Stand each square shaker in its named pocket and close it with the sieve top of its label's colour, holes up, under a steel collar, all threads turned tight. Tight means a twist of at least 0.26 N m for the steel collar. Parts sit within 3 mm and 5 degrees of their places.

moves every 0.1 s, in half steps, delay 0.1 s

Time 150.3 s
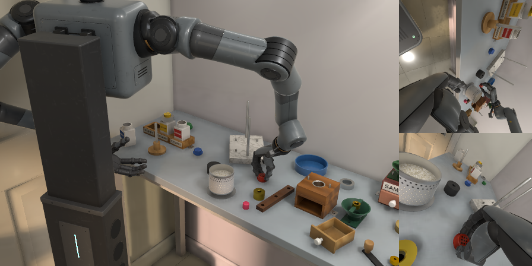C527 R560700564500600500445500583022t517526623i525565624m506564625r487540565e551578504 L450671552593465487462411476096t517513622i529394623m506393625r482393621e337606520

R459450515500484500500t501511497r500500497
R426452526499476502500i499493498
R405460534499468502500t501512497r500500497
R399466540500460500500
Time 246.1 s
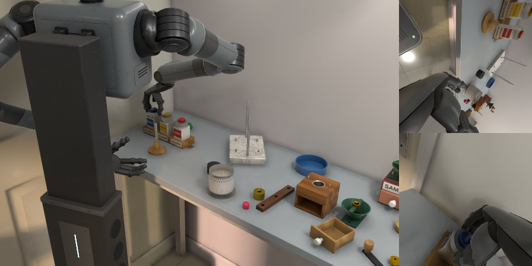C527 R456680662500600500422500562043t517516624i526576625m506575625r487540566e529601582 L450671553593465487462411476096t517513622i529394623m506393625r482393621e337606520

Ri498480495r500500497
R498498499t505540486i498477494m500480493r500500497
hold
R498500499500504500500r500500497
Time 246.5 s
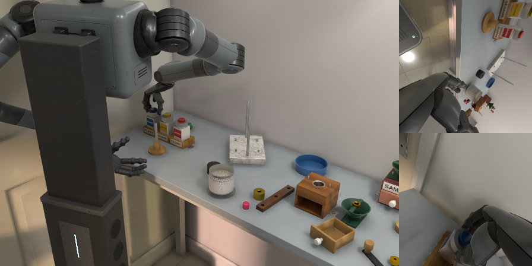C527 R456680661500600500422500562041t516518624i526576625m506575624r487540562e529601582 L450671553593465487462411476096t517513622i529394623m506393625r482393621e337606520

R500500500500520500500
R500500500500536500500r500501497
R498500499500542500500
R498500499500536500500
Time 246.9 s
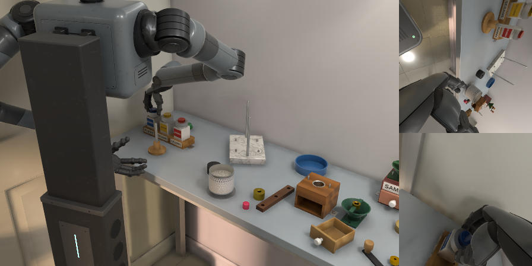C527 R456680661500600499434500575041t516518623i526576625m506575624r487541559e529605579 L450671553593465487462411476096t517513622i529394623m506393625r482393621e337606520

R499500502501522498500r500501498
hold
hold
hold
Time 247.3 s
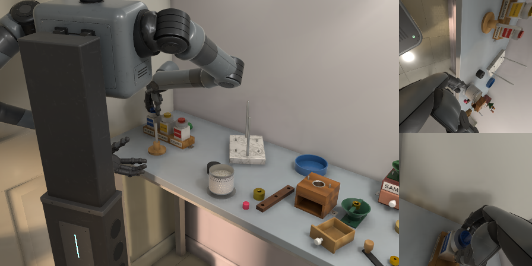C527 R456680662501600500445501584041t516518623i526576625m506574624r487542556e527610576 L450671552593465487462411476096t517513622i529394623m506393625r482393621e337606520

Rt504531491i499483496m500485495r500501500
R500498500502498501500t501511498i500494499m500495499r500501500
R502492501502494501500t500499500i500501500m500501500r500499500
R502488501500490500500t500499500r500499500
R502488504500480500500t500499500i500502500m500502500
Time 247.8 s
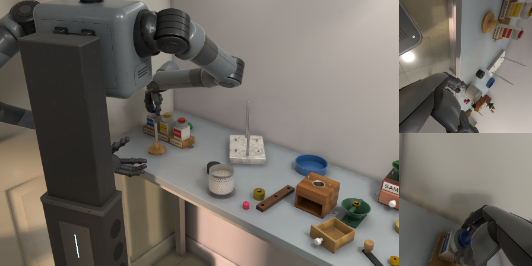C527 R456679662500600500443500582044t516516623i526577625m506575625r486543556e528610576 L450671553593465487462411476096t517513622i529394623m506393625r482393621e337606520

R502490504500468500500t500499500i500502500m500502500
R503492502500454500500t501495500i501505500m500505500r500500502
R503492502499444502500t501494500i500505500m500505500r500499505
R502490504499452502500t501497500i500502500r500500506
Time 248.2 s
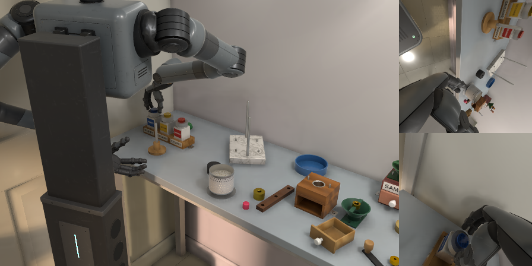C527 R457677662500600500426500567049t516513624i527580625m506578625r487542557e530601581 L450671552593465487462411476096t517513622i529394623m506393625r482393621e337606520

R502490504500466500500r500499506
R508492498500482500500t500501500r500499505
R515494495t500501500r500499504
R518500492
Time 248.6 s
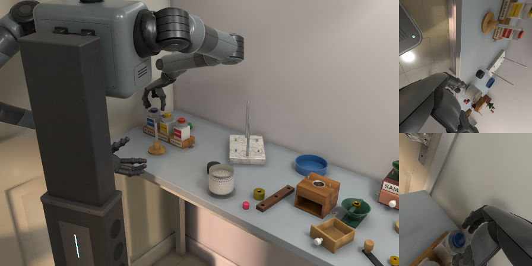C527 R457675663500600501411500545055t517510623i527582625m506582625r487541564e529594586 L450671553593465487462411476096t517513622i529394623m506393625r482393621e337606520

R515500495t500501500
R509500496
R504500498
R503500499
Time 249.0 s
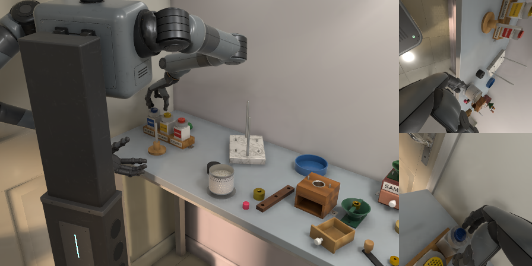C527 R461675662500600500411500545054t517511623i527582625m506582625r487540566e531594585 L450671552593465487462411476096t517513622i529394623m506393625r482393621e337606520

R500500500
R485502502
R469504505
R475516504
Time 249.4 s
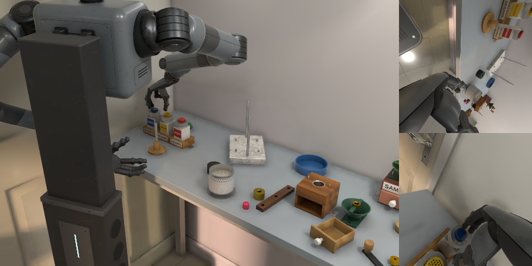C527 R460676661500600500411500545054t517511623i527582625m506582625r487540566e530594585 L450671552593465487462411476096t517513622i529394623m506393625r482393621e337606520

R487528499e486510508
R498524496
hold
hold
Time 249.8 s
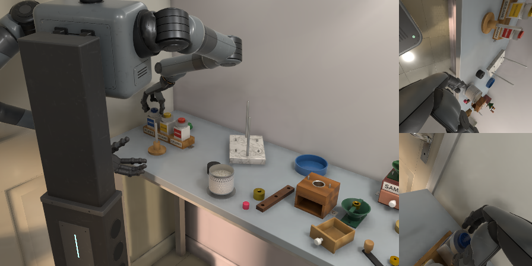C527 R456680662500600500411500545054t517511623i527582625m506582625r487540566e527596587 L450671553593465487462411476096t517513622i529394623m506393625r482393621e337606520

hold
Rt500503500i500497500m500497500
Rt500505500i500495500m500495500
Rt500505500m500495500
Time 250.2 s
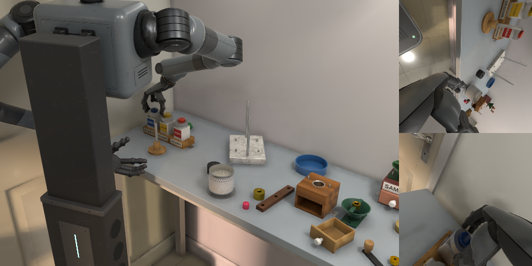C527 R456680662500600500411500545053t517512624i527581625m506581625r487540566e527596587 L450671552593465487462411476096t517513622i529394623m506393625r482393621e337606520

Rt500505500i500495500m500495500
Rt500499500i500495500m500495500
R498500499i500499500m500498500
Rt501515498i500493499m500494498r500500499
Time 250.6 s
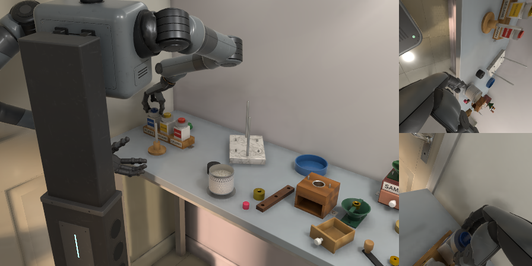C527 R456680662500600500411500545045t517515624i526576625m506576625r487540566e527596587 L450671552593465487462411476096t517513622i529394623m506393625r482393621e337606520

R500500500t503532493i499487497m500489496r500500497
Rt504542487i499481495m500483494
Rr500500497
R498498499t504540487i498478495m500480494r500500497
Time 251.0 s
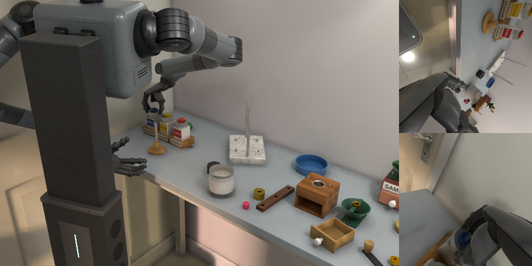C527 R456680662500600500411500545042t516517623i526575625m506575624r487540564e527596587 L450671553593465487462411476096t517513622i529394623m506393625r482393621e337606520

R498498499
R500498500500502500500t505540486m500480493r500500497
R500500500498520499500
R501500498498536499500r500501497
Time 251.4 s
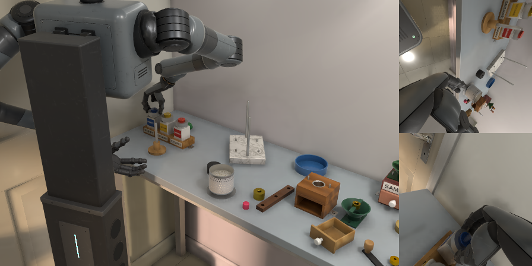C527 R456680662500600500411500546041t516517624i526575625m506574625r487540561e527596586 L450671553593465487462411476096t517513622i529394623m506393625r482393621e337606520

R501500498500540500500
R500500500502536501500
R500500500500522500500r500501498
R500500500500508500500
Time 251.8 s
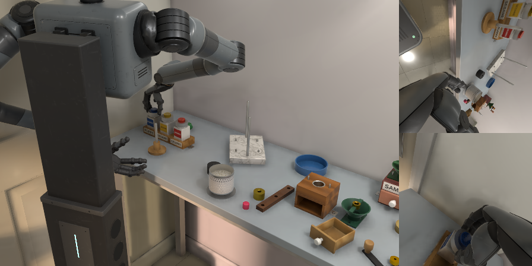C527 R456680661500600500426500567041t516517623i526575625m506575625r487541558e529600582 L450671552593465487462411476096t517513622i529394623m506393625r482393621e337606520

hold
hold
R500500500500524500500
R500500500498546499500
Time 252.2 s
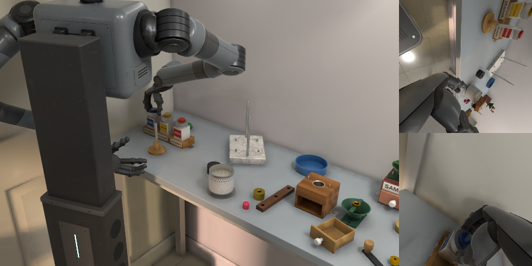C527 R456680661500600500428500570041t516517623i526575625m506575624r487542556e529602581 L450671553593465487462411476096t517513622i529394623m506393625r482393621e337606520

R498500499500550500500
R500500500501544498500
R500500500501526498500
hold
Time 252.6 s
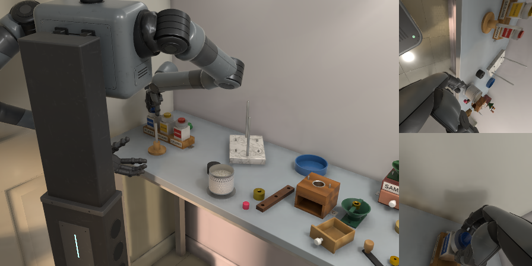C527 R456680661500600500455500589041t516517624i526575625m506575625r487542556e527612574 L450671552593465487462411476096t517513622i529394623m506393625r482393621e337606520

hold
Rt505531491i499484496m500485495r500501500
R500498500500498500500t502511499i500494499m500495499r500501500
R500496500500496500500t500499500i500501500m500501500r500499500
R500490500500492500500i500501500r500499500
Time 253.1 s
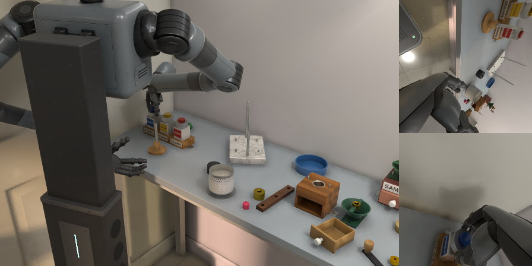C527 R456680661500600500458500591042t516517624i526575625m506575625r486543556e526613574 L450671553593465487462411476096t517513622i529394623m506393625r482393621e337606520

R500484500500480500500t499499500i500502500m500502500
R499482502500472500500t500499500i500502500m500502500
R497488505500480500500t500494500i500505500m500505500r500500502
R492496509t501495500i501505500m500506500r500499505
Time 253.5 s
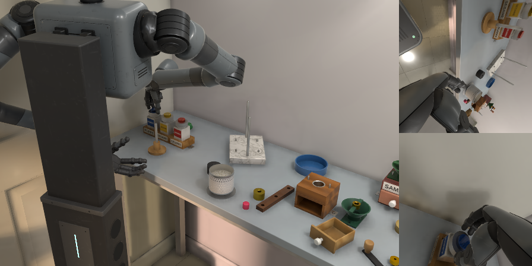C527 R456677662500600500446500584047t516514624i526578625m506577625r487542556e529608576 L450671552593465487462411476096t517513622i529394623m506393625r482393621e337606520

R489500510t501497500m500504500r500499507
R491500511t501500500i500501500r500498506
R495500509r500499505
R497500505t500501500
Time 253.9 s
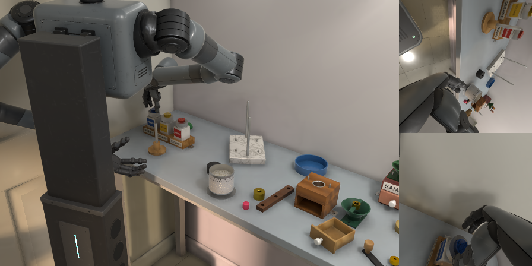C527 R454677664500600500444500583056t516510624i527582625m506582625r487540563e527607579 L450671553593465487462411476096t517513622i529394623m506393625r482393621e337606520

Rt500501500r500500502
R501500498
R509500489
R514502480t500502500
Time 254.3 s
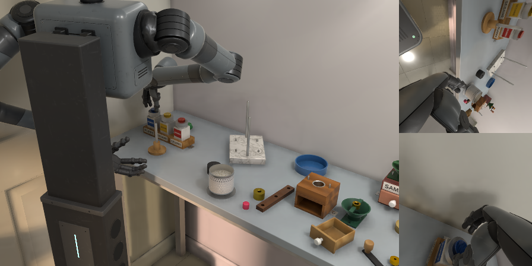C527 R454677664500600500444500583055t517510624i527582625m506582625r487540566e527607579 L450671553593465487462411476096t517513622i529394623m506393625r482393621e337606520

R512512484t500501500
R507522492
R503518499
R499506502500498500500
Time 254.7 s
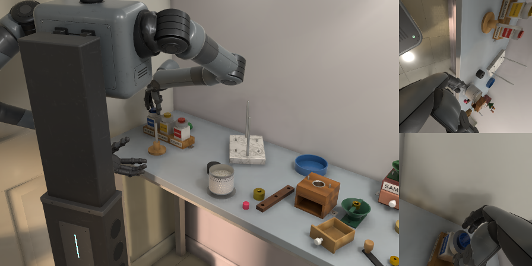C527 R456679661500600500444500583054t517512624i527582625m506582625r487540566e528608576 L450671552593465487462411476096t517513622i529394623m506393625r482393621e337606520

hold
hold
R501500498t500502500i500497500m500497500
Rt500505500i500495500m500495500
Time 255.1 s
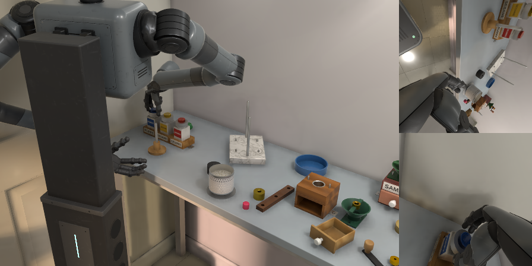C527 R456680662500600500443500582054t517512624i527582625m506582625r487540566e528609576 L450671553593465487462411476096t517513622i529394623m506393625r482393621e337606520

Rm500495500
Rt500504500i500495500m500495500
R500500500t500499500i499495500m500495500
Ri500499500m500498500
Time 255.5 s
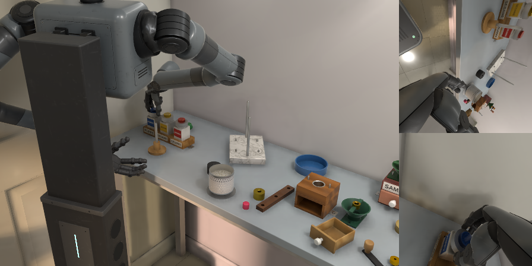C527 R456680661500600500443500582046t517515624i526577625m506577625r487540566e528609576 L450671552593465487462411476096t517513622i529394623m506393625r482393621e337606520

Rt501515498i500494499m500494498r500501499
Rt502531493i499487497m500488496r500500497
Rt504542487i498481495m500482494
Rt504539487i498481495m500482494r500500497
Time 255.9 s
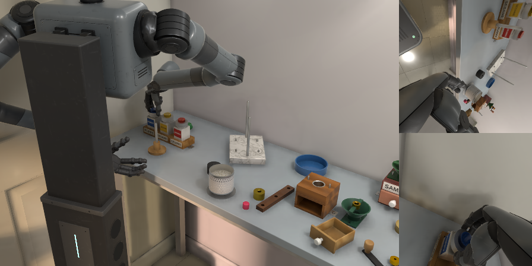C527 R456680661500600500443500582043t517516624i526575625m506575624r487540565e528609576 L450671553593465487462411476096t517513622i529394623m506393625r482393621e337606520

Rt504540486i498478494m500480493r500500497
Rr500500497
R500500500500504500500r500500497e502496501
R500500500500520500500
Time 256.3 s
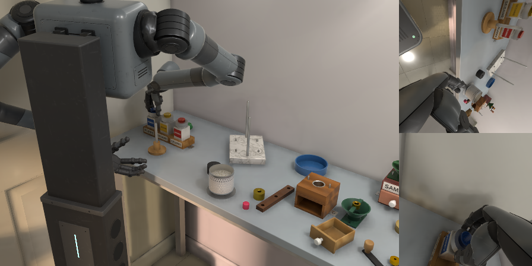C527 R456680661500600500443500582041t517517623i526575625m506575624r487540561e528609576 L450671553593465487462411476096t517513622i529394623m506393625r482393621e337606520

R500500500500536500500r500501497
R500500500500542500500
R502500501500538500500
R502500501500522500500t508540487i498479495m500479493r500501499
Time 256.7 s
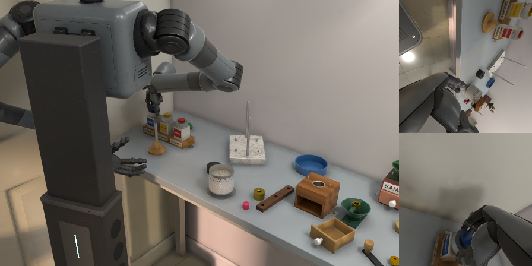C527 R456680661500600500462500593041t514517623i526575624m506575624r487541558e526614573 L450671553593465487462411476096t517513622i529394623m506393625r482393621e337606520

R500500500
hold
hold
Rt505531492i499484497m500484496r500501500
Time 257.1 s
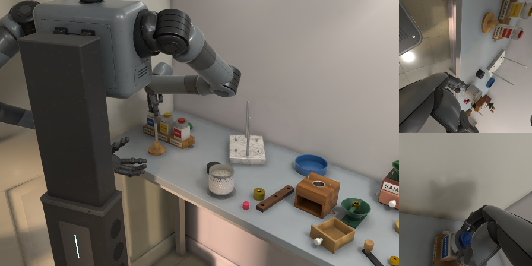C527 R456680661500600500471500596041t515517623i526575625m506575624r487542557e524616572 L450671553593465487462411476096t517513622i529394623m506393625r482393621e337606520

R500498500500498500500t501511499i500494500m500495499
R503494502500496500500t500499500i500501500m500501500r500499500
R506488501500492500500t500499500r500499500
R508480502500480500500t500499500i500502500m500502500
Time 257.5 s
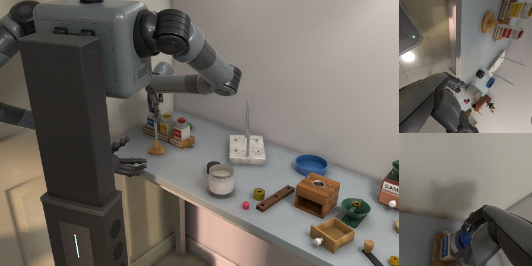C527 R457679662500600500469500595045t515515624i526576625m506576625r487542557e525616572 L450671553593465487462411476096t517513622i529394623m506393625r482393621e337606520

R509476501500472500500t500499500i500502500m500502500
R512484495500480500500t500495500i501505500m500505500r500500502
R512494488t501495500i501506500m500505500r500499505
R509500485t501497500i500503500r500499505
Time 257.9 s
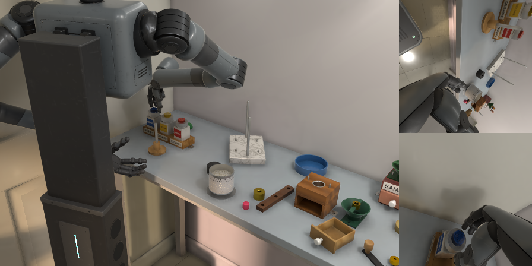C527 R459676661500600500456500590051t515512624i527580625m506580625r487541558e529610573 L450671553593465487462411476096t517513622i529394623m506393625r482393621e337606520

R508500486r500499506
R505500491t501501500r500500505
R503500495r500500504
hold
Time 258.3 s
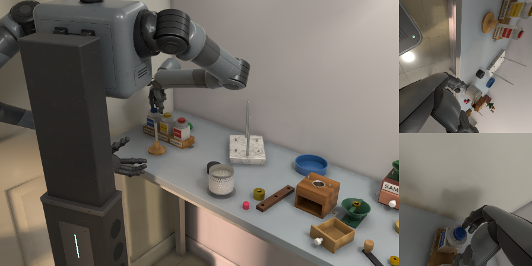C527 R460675659500600500456500590055t517511624i527582625m506582625r487540565e531610571 L450671552593465487462411476096t517513622i529394623m506393625r482393621e337606520

R497500501
R488500512
R478504522
R479518516500498500500
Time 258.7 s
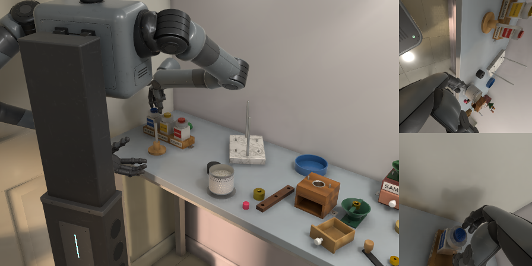C527 R459676660500600500456500590055t517511624i527582625m506582625r487540566e530610572 L450671552593465487462411476096t517513622i529394623m506393625r482393621e337606520

R488530505
R496522500
hold
hold
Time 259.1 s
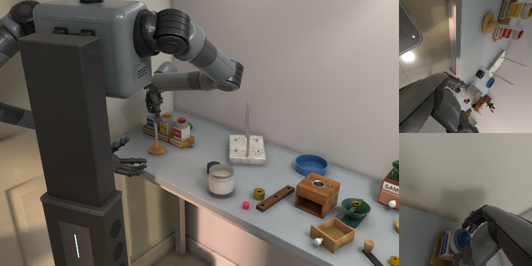C527 R456680662500600500455500589055t517511624i527582625m506582625r487540566e527613574 L450671553593465487462411476096t517513622i529394623m506393625r482393621e337606520

hold
R498500499t500503500i500497500m500497500
Rt500505500i500495500m500495500
R497500498m500495500
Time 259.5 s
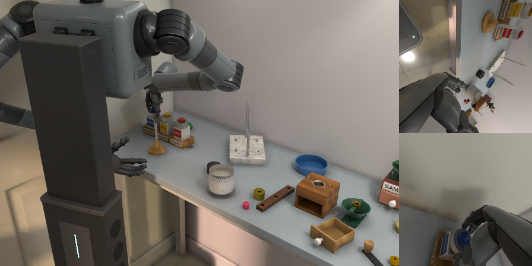C527 R456680661500600500455500589054t517512624i527581625m506582625r487540566e527613574 L450671553593465487462411476096t517513622i529394623m506393625r482393621e337606520

Rt500504500i500495500m500494500
Rt500499500i499495500m500494500
R500498500500504500500t500505499i500497499m500497499
R500500500500520500500t502522496i499490498m500491497r500500498e491512495
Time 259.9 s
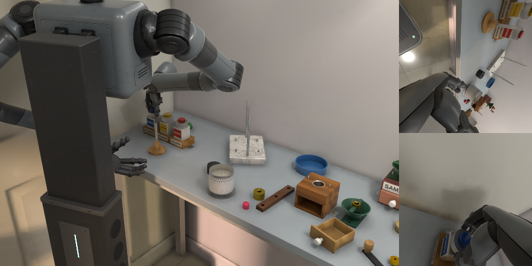C527 R456680661500600500455500590046t517514624i526576625m506575625r487540566e526613574 L450671553593465487462411476096t517513622i529394623m506393625r482393621e337606520

R498500499500538500500t503537490i499485497m500485495r500500497
R498498499500542500500t505540488i499481496m500482494
R498498499500536500500t507540487i498479495m500480493r500500497
R502498501501522498500t510540487m500479493r500500497
